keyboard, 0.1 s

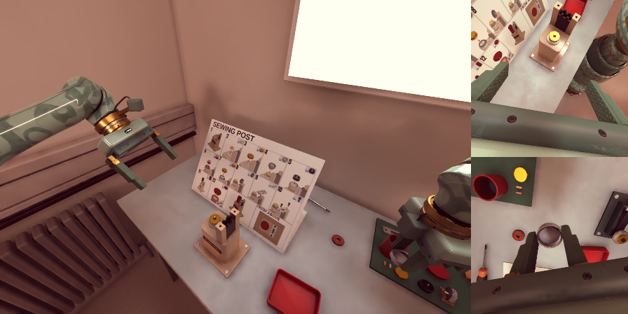R 354 384 174, 1 100 0, -25 0 -97, 34. L -195 282 339, 61 76 -21, -32 0 -95, 110. Base. Camera 543, 0 59 81, 100 0 0

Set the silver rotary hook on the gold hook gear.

R> a24 r4 w5 x10
